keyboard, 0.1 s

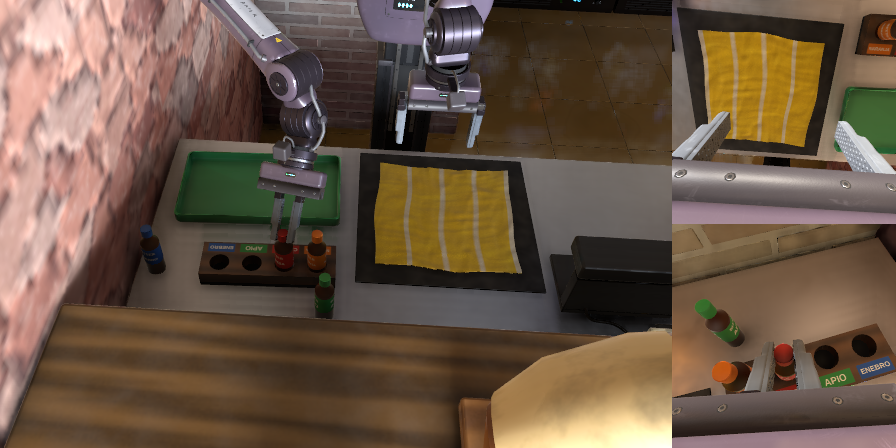R -70 872 742, -16 71 -68, -97 0 23, 18. L 190 733 850, 0 100 0, -100 0 6, 110. Base. Camera 991, 2 75 66, 100 -3 0

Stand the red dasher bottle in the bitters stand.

R> z28
